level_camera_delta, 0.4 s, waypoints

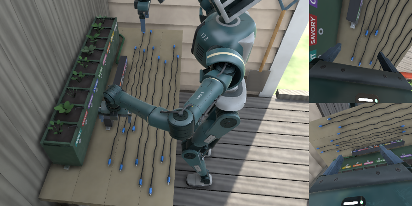R -55 747 1151, 0 100 0, -12 0 -99, 110. L -185 966 722, -9 98 16, 100 9 -1, 110. Base. Camera 1961, -1 76 65, 100 1 0

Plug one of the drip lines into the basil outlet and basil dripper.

R500502501500501500500 L502500406446509494500 B500500500
